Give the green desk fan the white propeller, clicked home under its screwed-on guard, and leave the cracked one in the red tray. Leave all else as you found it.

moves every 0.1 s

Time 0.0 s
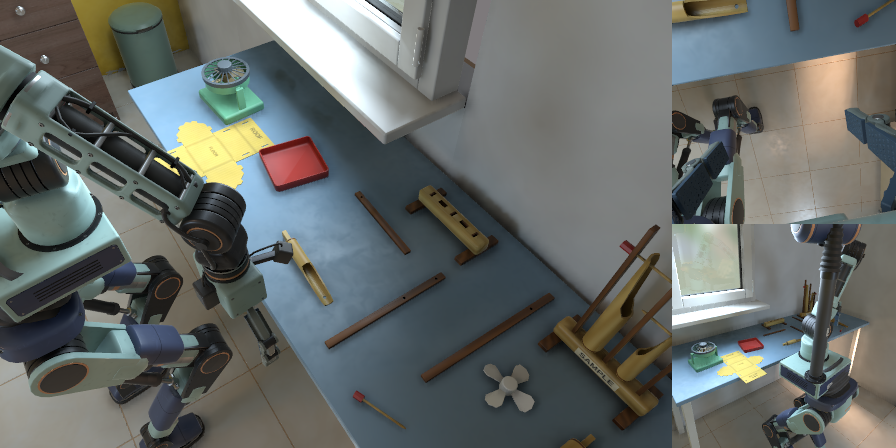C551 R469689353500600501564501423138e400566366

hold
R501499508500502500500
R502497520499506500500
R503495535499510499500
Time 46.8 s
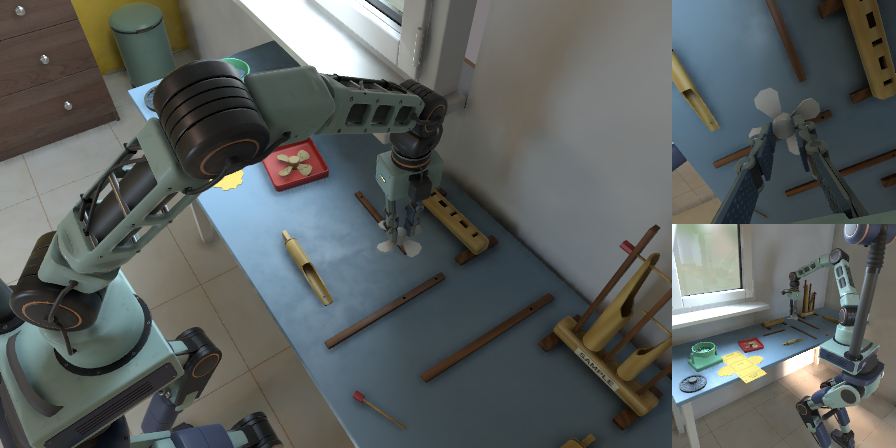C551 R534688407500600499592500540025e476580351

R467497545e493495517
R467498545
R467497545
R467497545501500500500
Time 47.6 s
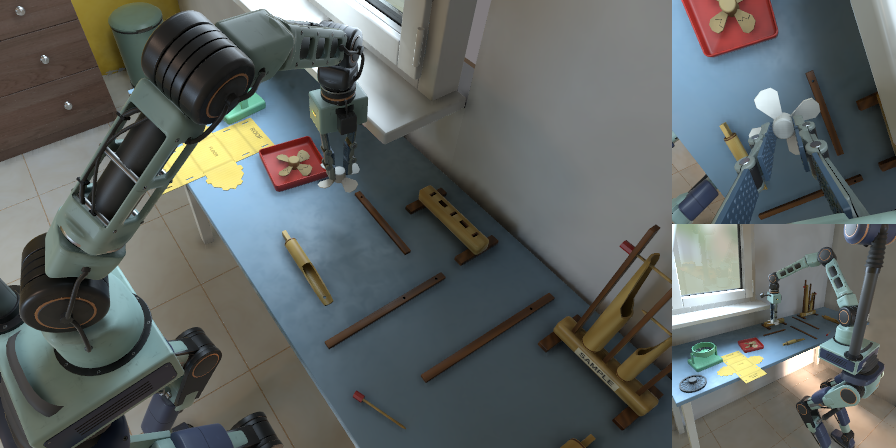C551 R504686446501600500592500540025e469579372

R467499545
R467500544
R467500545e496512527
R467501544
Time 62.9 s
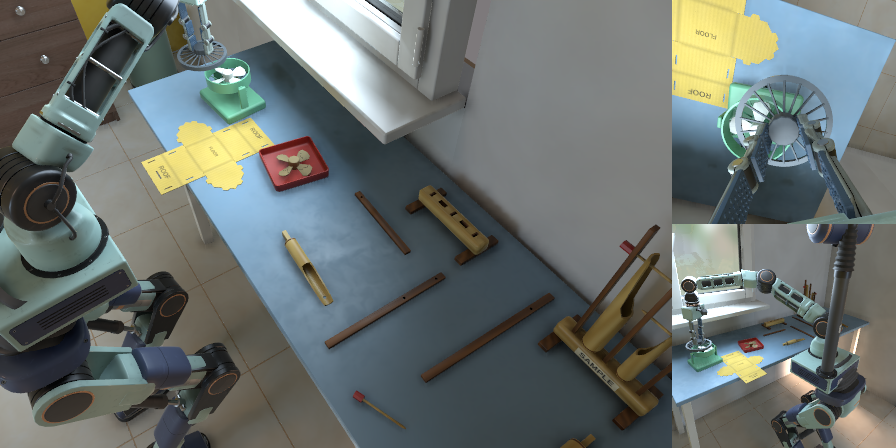C551 R415680546499600500409500541035e425606458

R533506497
R523506498
R516505499
R508503499
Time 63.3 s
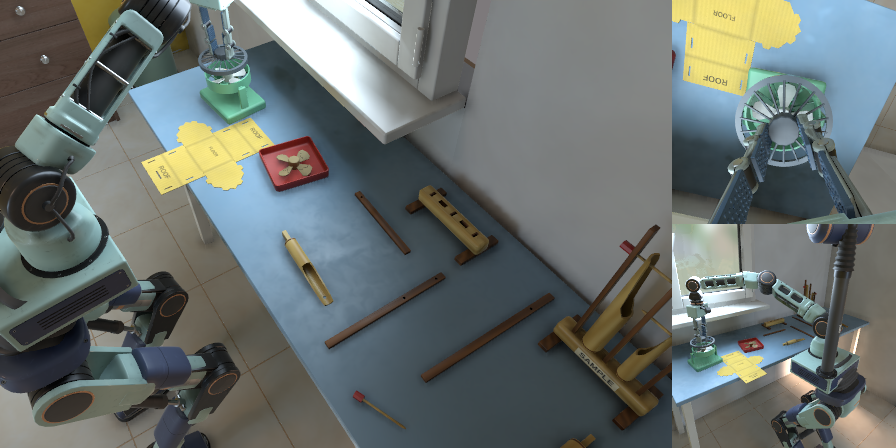C551 R429683545500600500409500541035e429608457

hold
R499500500
hold
R500502500
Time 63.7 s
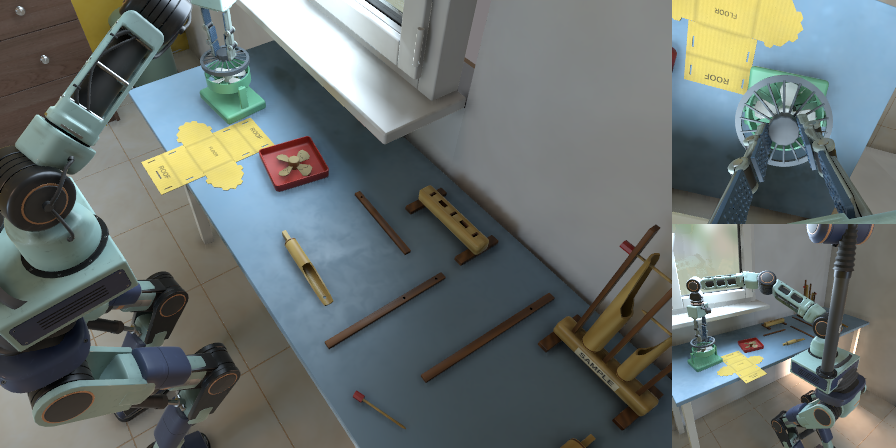C551 R430683545500600500409500541035e429608457

R499509501
R499517502
R499518501
R499514500
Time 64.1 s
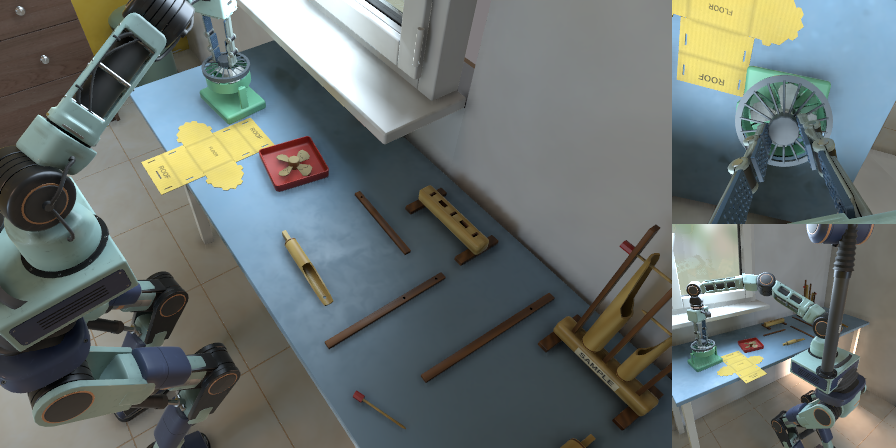C551 R429689546500600500409500541035e430610458

R500508500
R500505500
hold
hold
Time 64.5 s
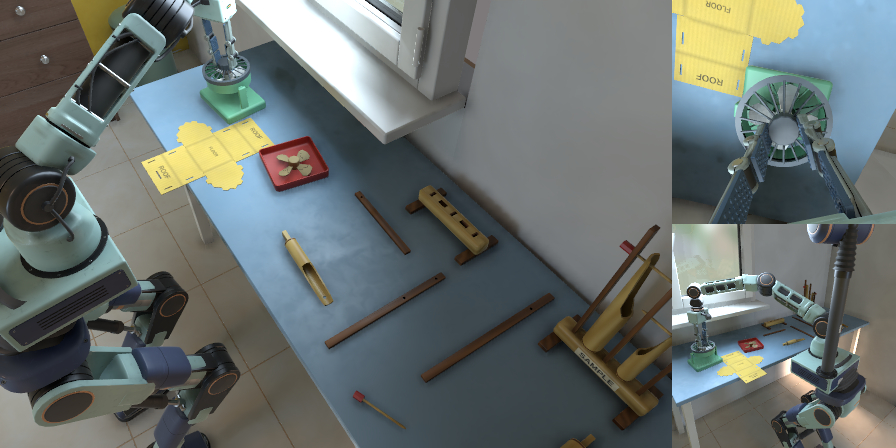C551 R429691546501600500409501541035e430610458

R501503500
R501502500
R501501500
R502502500
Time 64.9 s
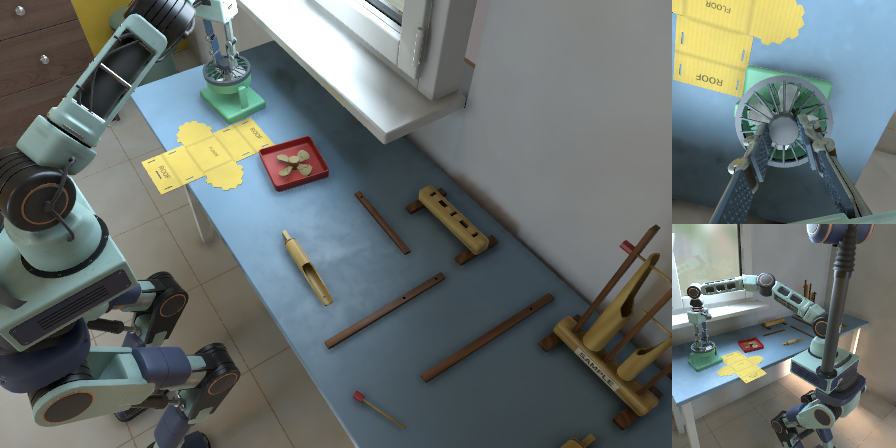C551 R430691546500600500409500541035e430611458

R501501500
R500502500
hold
hold
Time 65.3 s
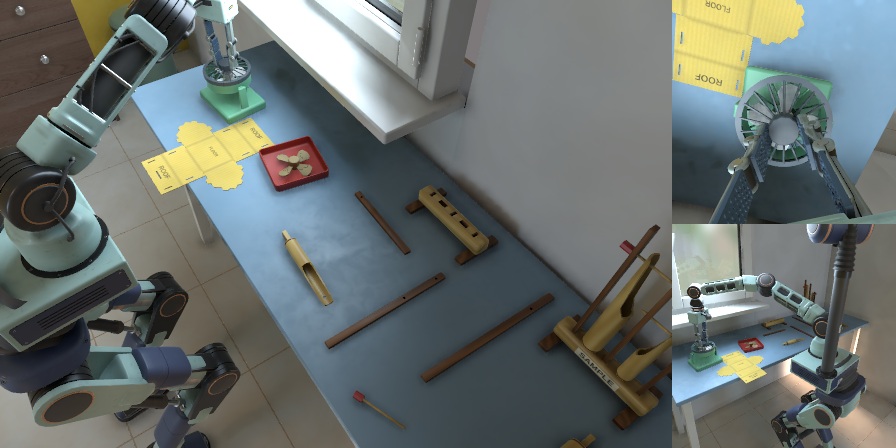C551 R430691546500600500409500541035e430611458

hold
R500502500500512500500
R500502500500524500500e500500500
R500502500501532500500
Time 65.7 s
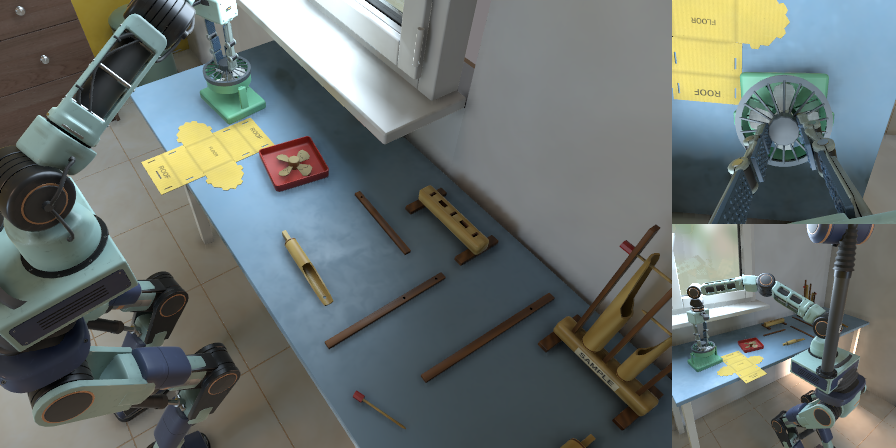C551 R430691546500600500421500561035e430611458

R500502500501538500500
R500502500500545500500
R500502500500551501500
R500502500501553501500
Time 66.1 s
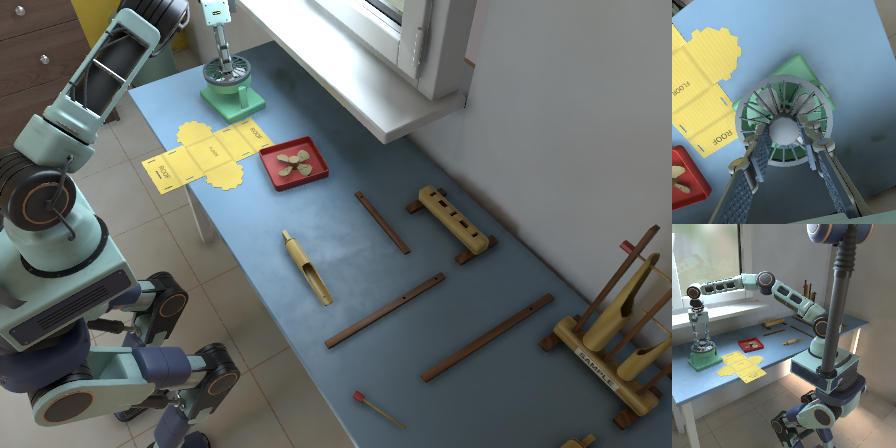C551 R430691546500600500478500598035e428609458

R500502500501553501500
R500502500501554500500e496495500
R500502500501554500500
R500502500501554500500
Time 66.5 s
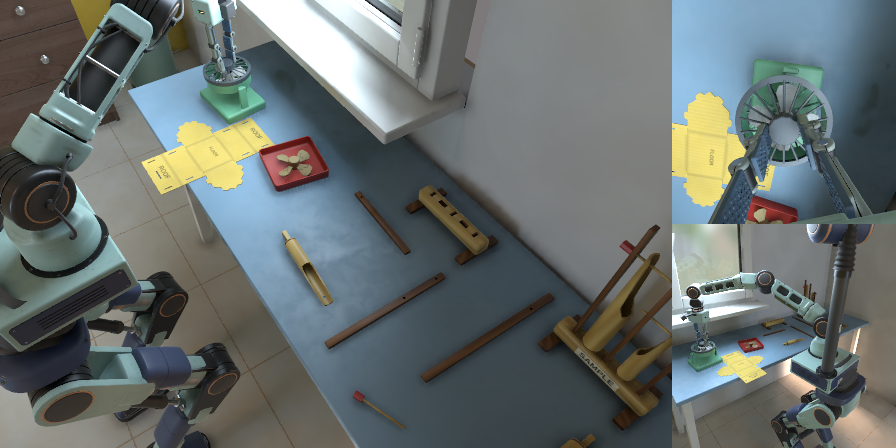C551 R430691546500600499555501583035e425607459

R500502500501554500500
R500502500501554500500
R500502500501553500500
R500502500501554499500
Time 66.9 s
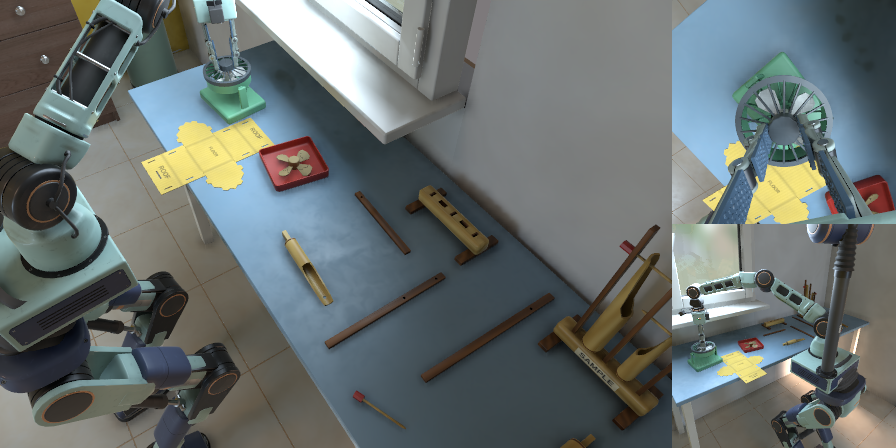C551 R430692546499600500598501518035e422604460

R500502500501554499500
R500502500501554500500e493495502
R500502500500553500500
R500502500500554500500
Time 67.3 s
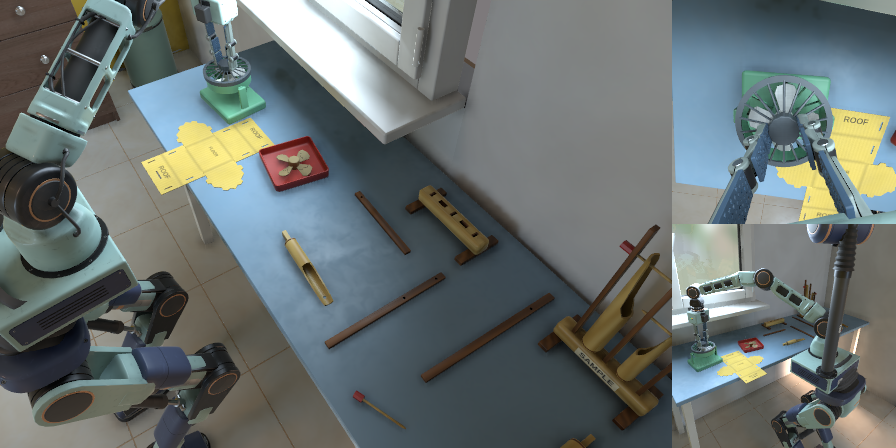C551 R430692546500600500581500441035e418602460

R500502500500554500500
R499502500500554500500
R500502500501554500500e494497502
R500502500501553500500
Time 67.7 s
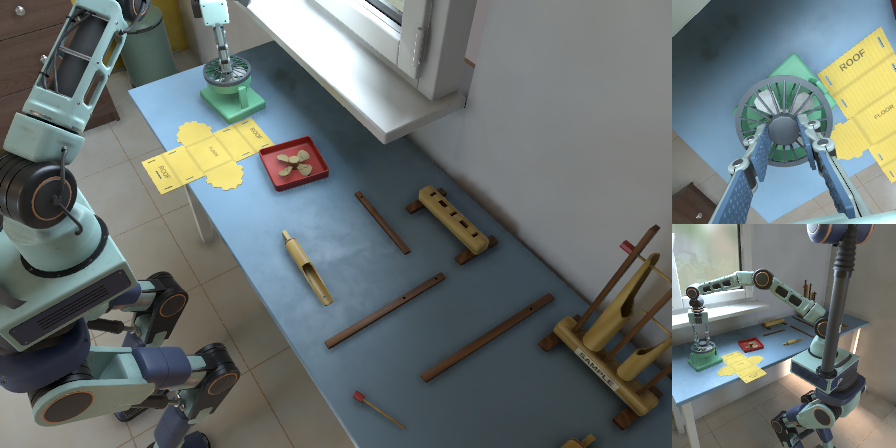C551 R430692546500600499512499401035e414601461

R500502500501553500500
R499501500501554500500
R499501500501554500500
R499501500501554500500
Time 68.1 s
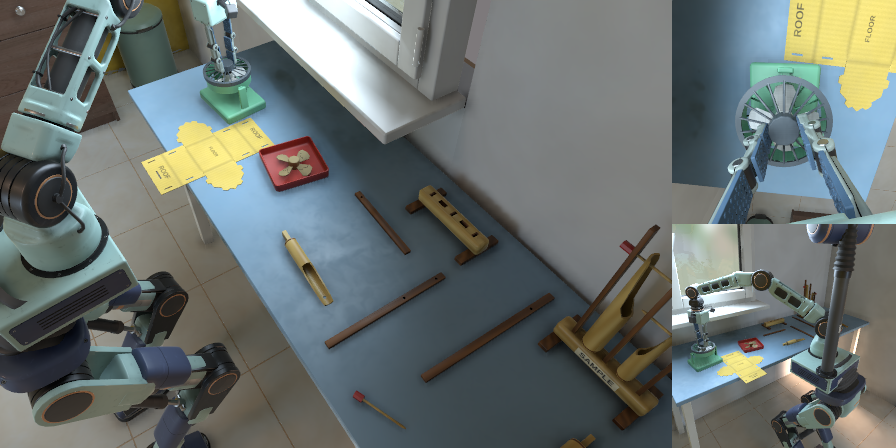C551 R430692546500600499437499423035e410601463

R499501500501553500500
R499501500501553500500
R499501500501552500500
R499500500501544500500
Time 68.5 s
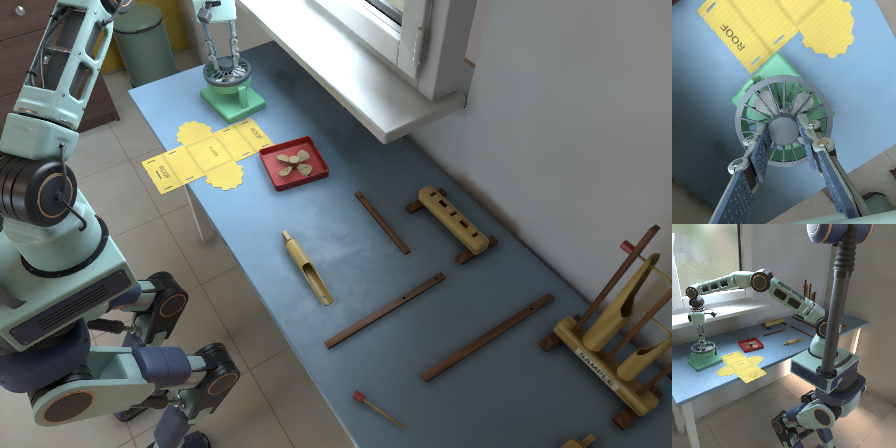C551 R430692546500600500401499489035e406601464

R499500500501535500500
R499500500500520500500
R499500500500506500517
hold
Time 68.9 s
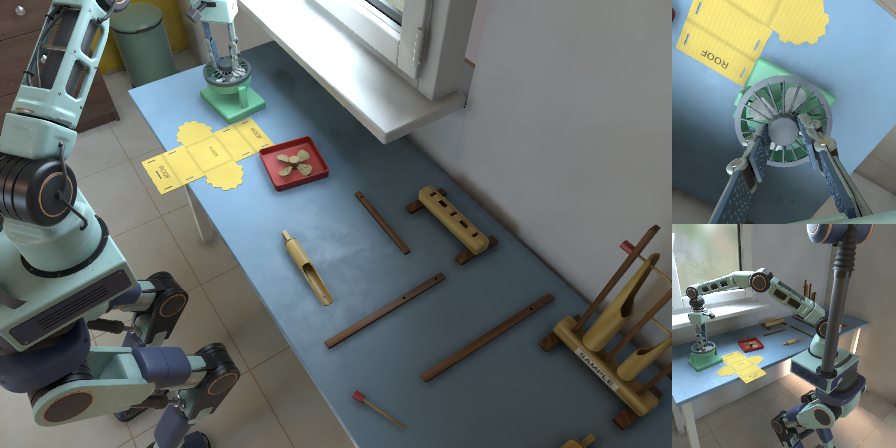C551 R430692545499600500401499515042e404600464

hold
hold
hold
hold
R500500501500484500500
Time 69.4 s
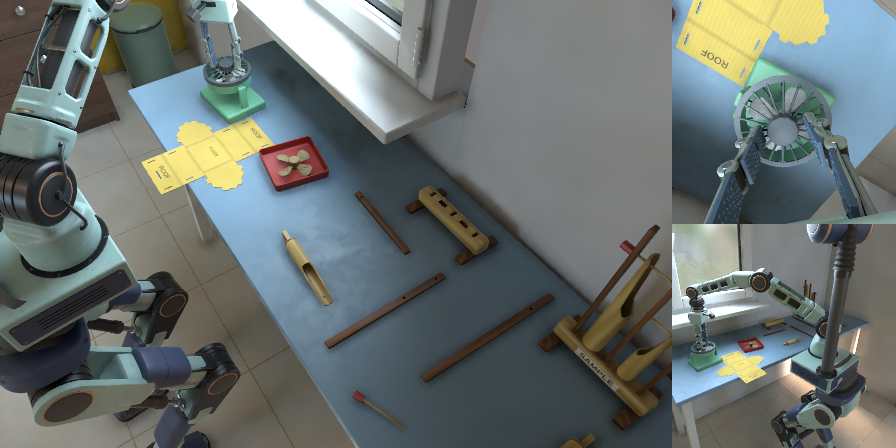C551 R430692546500600500401500511053e404600464

R500500501500466500500e509501498
R501500500500457499500
R501500500500454499500
R500500500500452500500
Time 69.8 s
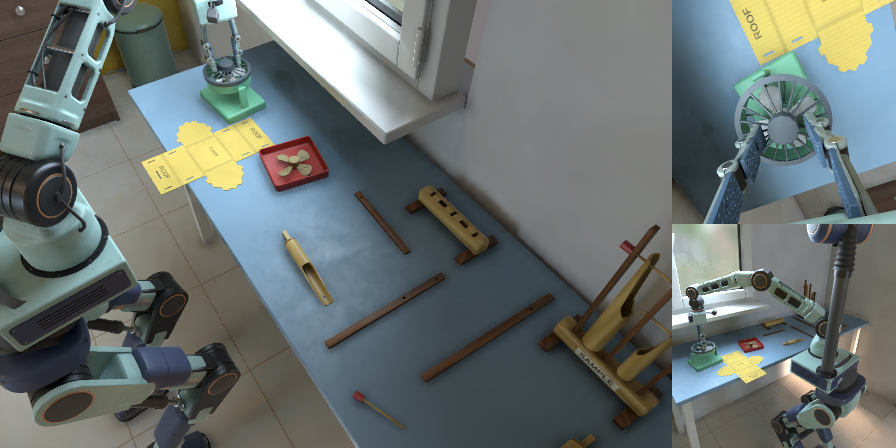C551 R429692546500600500415500448052e407600463

R501500500499452500500
R500500500499452500500
R500501500500452500500
R500501500500453500500
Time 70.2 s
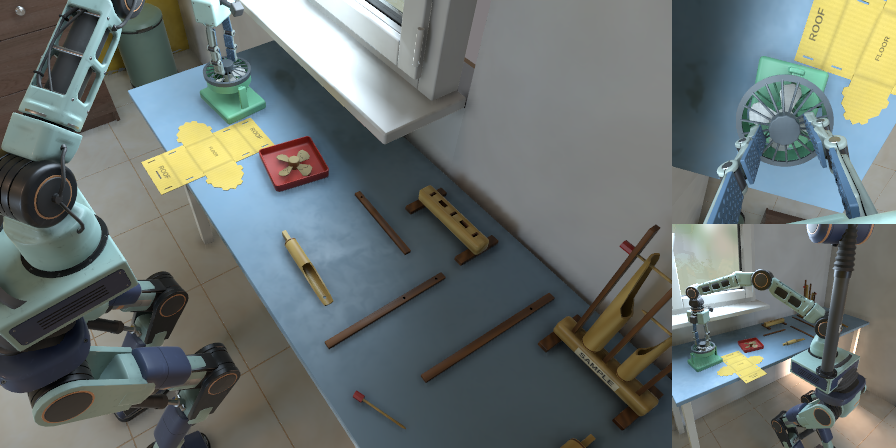C551 R430692546500600500471500404052e411601462

R500500500500453500500
R500500500500452500500e511502497
R501500499500451499500
R500500500500452499500
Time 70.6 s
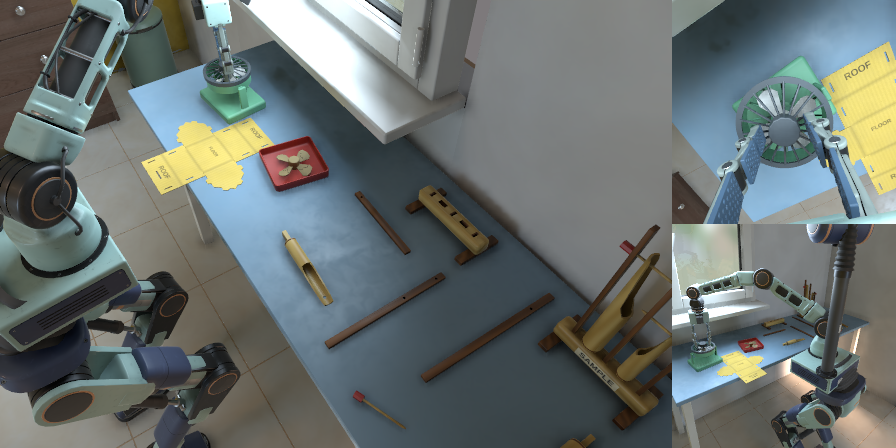C551 R430692546500600500543500410053e415601461

R499500501499453500500
R500500500499452500500
R501500500500452500500
R500500500500452500500
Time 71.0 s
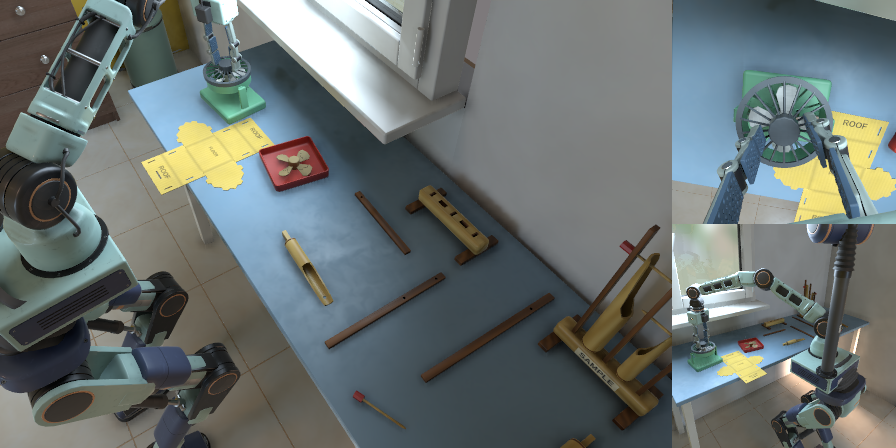C551 R430692546500600500592500461052e418603460

R500501500500453500500
R500501500500459500500e509504498
R500500500500467499500
R500500500500478499500
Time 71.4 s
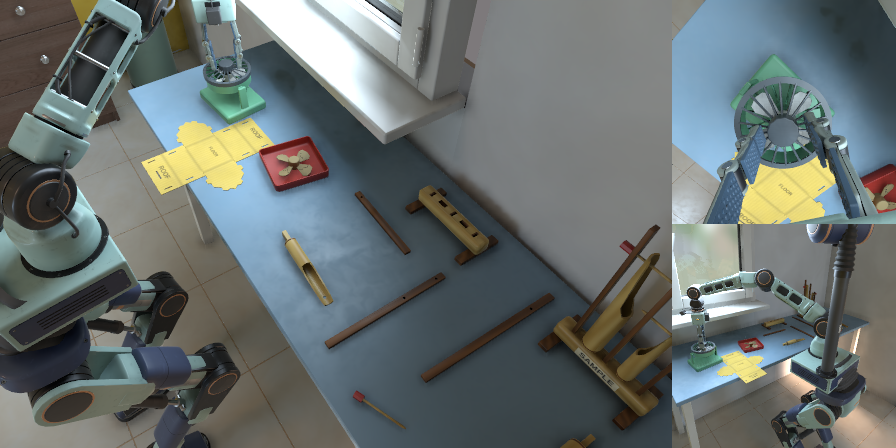C551 R430692546500600501599500517052e421604459

R499499500500488500500
hold
R501500500
hold
R500500500500500500475
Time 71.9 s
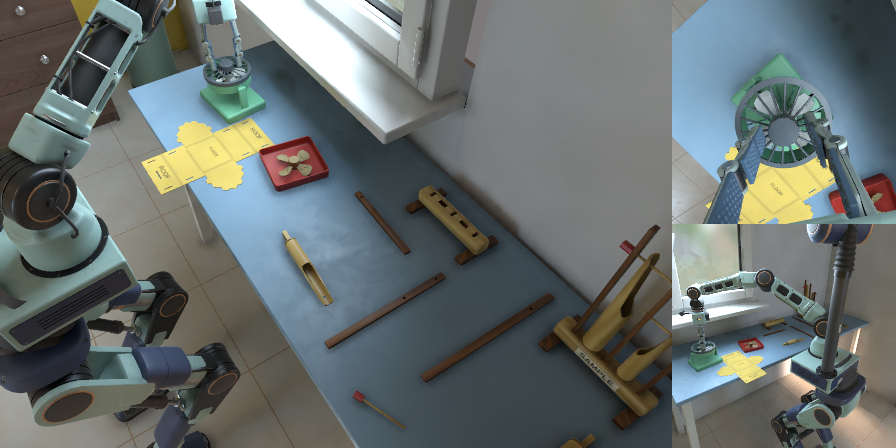C551 R430692546500600501597500524053e422604459

hold
R500500500
hold
hold
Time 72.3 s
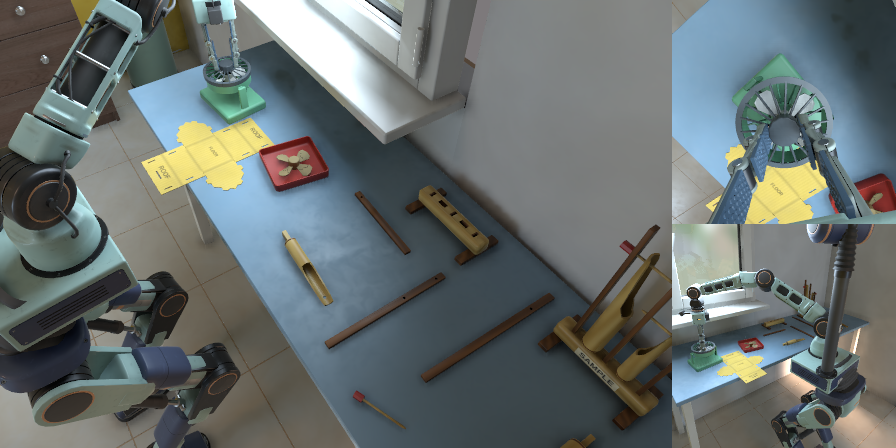C551 R430692546500600501597500524036e422604459

hold
hold
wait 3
R501502500
R501503500500502500500
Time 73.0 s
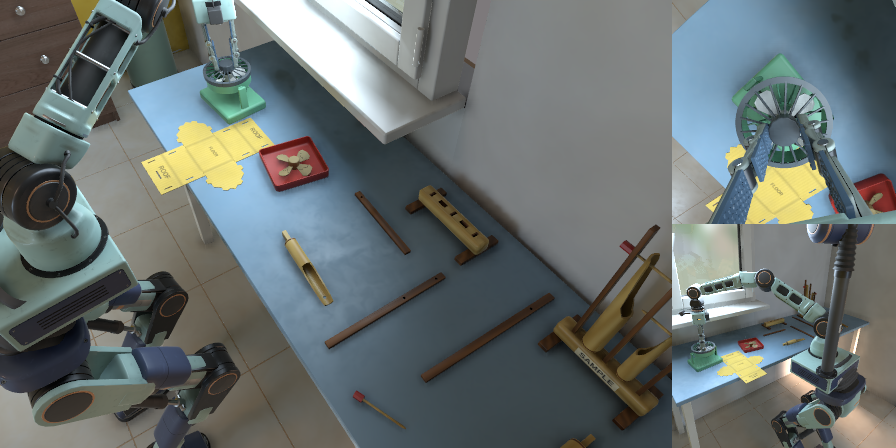C551 R430692546500600501597500524035e422604459

R501503500500514500500
R501503500500528500500
R501503500500539500500
R500503500500546500500
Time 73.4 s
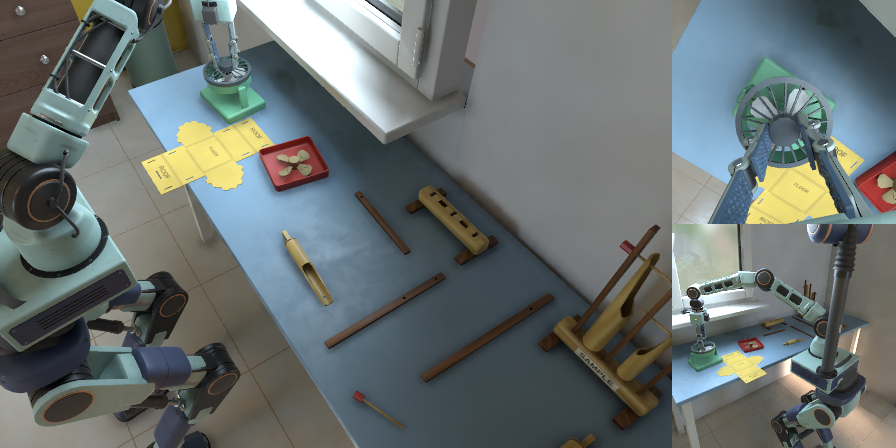C551 R430692546500600500599500487035e420603460

R500503500500550501500
R500503500500551501500e495500502
R500503500501550501500
R500503500501550501500
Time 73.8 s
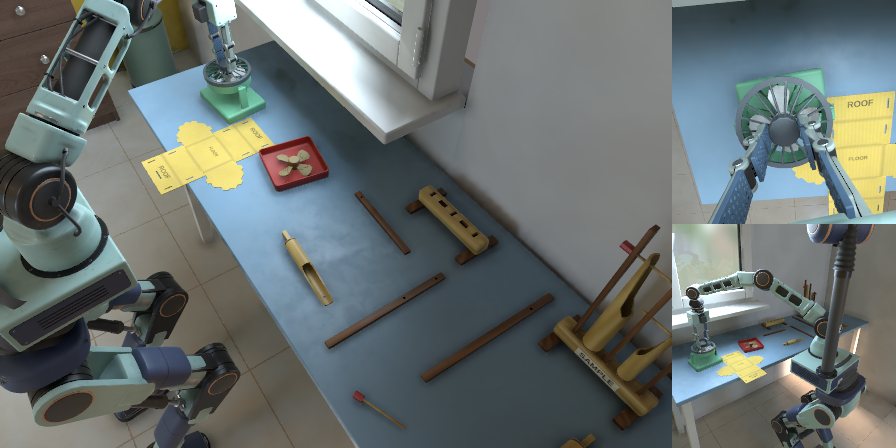C551 R430692546501600500564499423035e416603461

R499503500501550501500
R499503500501550501500
R499503501501550501500
R499503501502550501500
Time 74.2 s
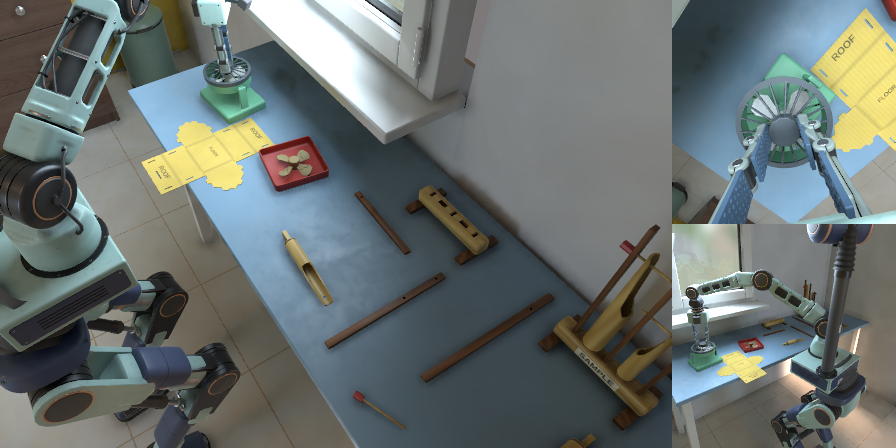C551 R430692546500600499494499400035e412602462

R499503501502550500500
R499503501501550500500
R499503501501550500500
R499503502501549500500
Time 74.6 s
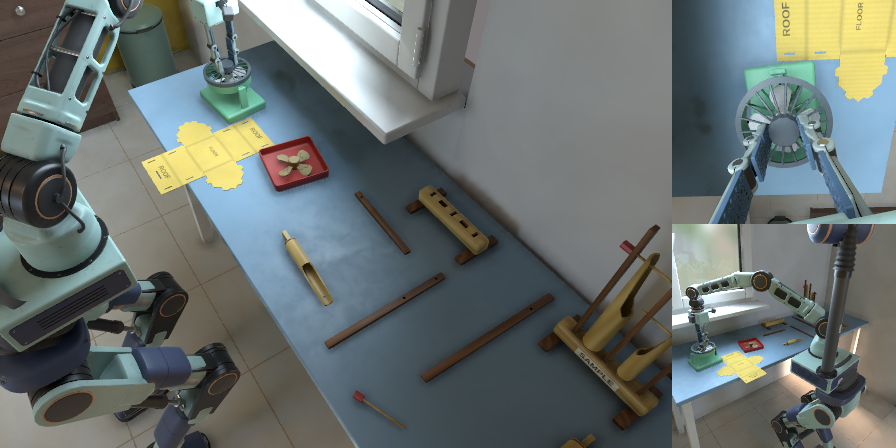C551 R430692545499600499433499425035e409602463

R499503502501546499500e494497500
R499503502501541499500
R499503502501533499500
R499503502501527499500
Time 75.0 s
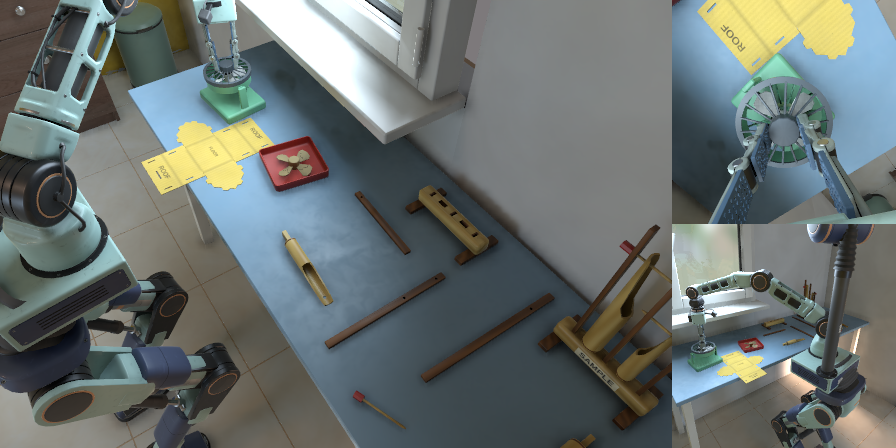C551 R430692545499600499401499486035e407601464

R500503502501520499500
R500503502501515499500
R500503502501510499500
R500503502501507499500
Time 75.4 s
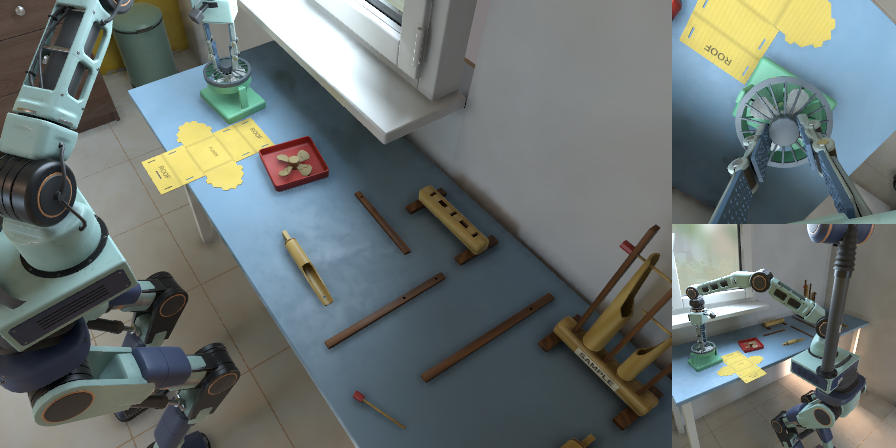C551 R430692545499600499400499508035e406601464

hold
hold
R500502502500502499519
R500501502
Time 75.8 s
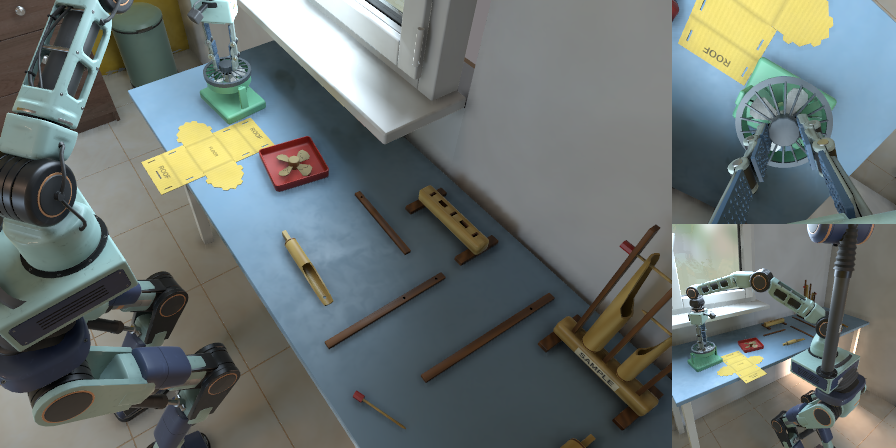C551 R430692545499600499401499510036e405601464

hold
R499500501
hold
hold
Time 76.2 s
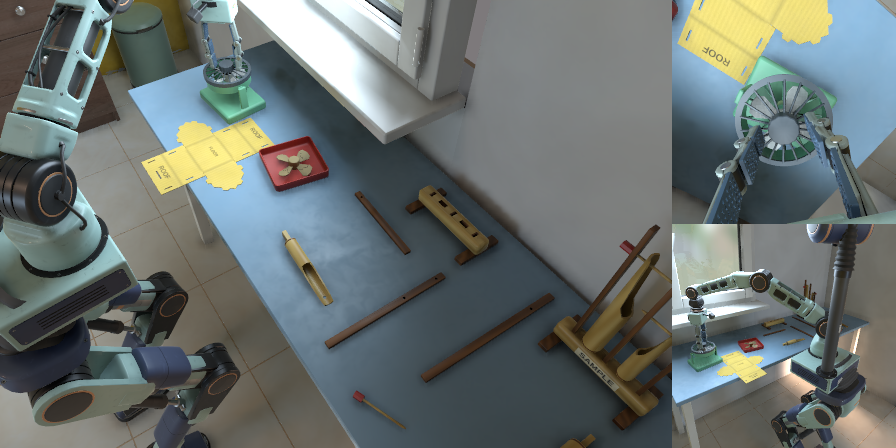C551 R430692546500600500401500512055e405601464

hold
hold
R500490500500500500515
R499479499
R498469494
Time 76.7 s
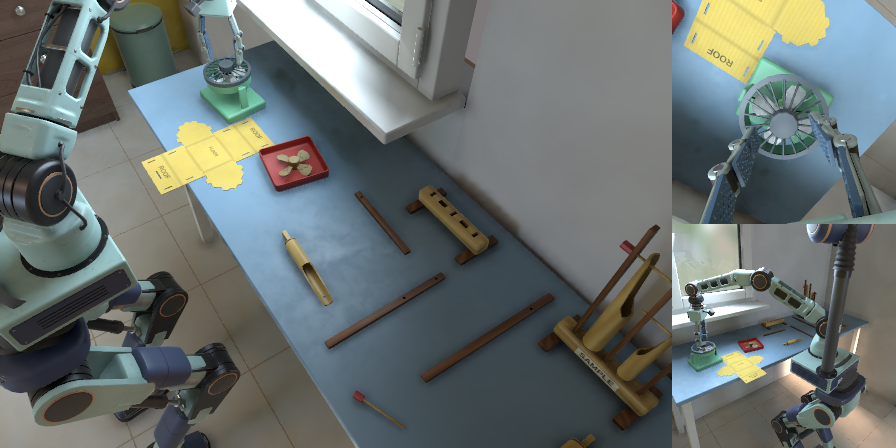C551 R430686545500600500401500512070e405599463

R496466489
R495471483
R494480480
R495488482
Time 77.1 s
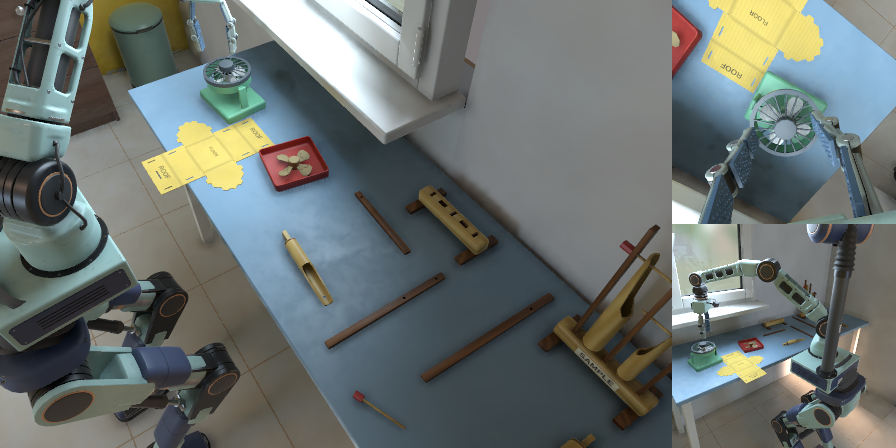C551 R428675538500600500401500512070e402589456

R496492487
R498496494
hold
hold
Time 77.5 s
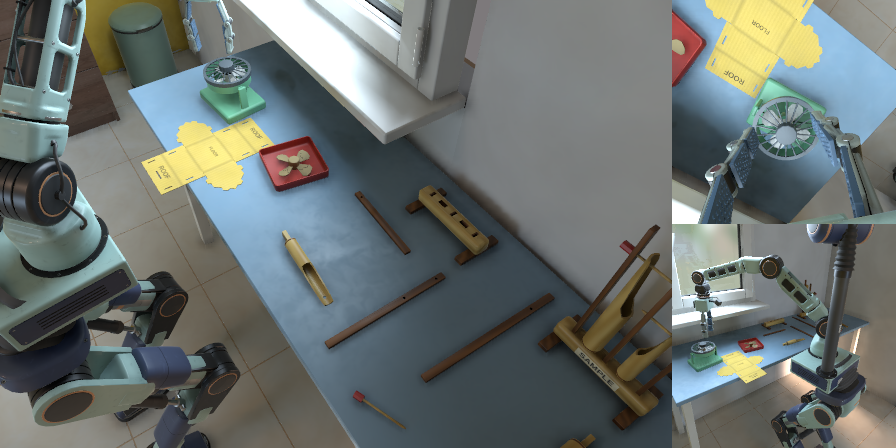C551 R427674536500600500401500512070e401585453

hold
hold
hold
hold
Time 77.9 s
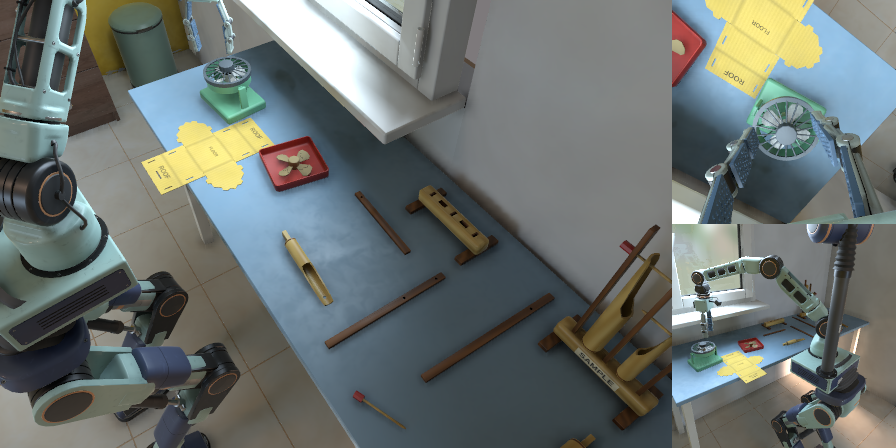C551 R427674536500600500401500512070e401585453

hold
hold
hold
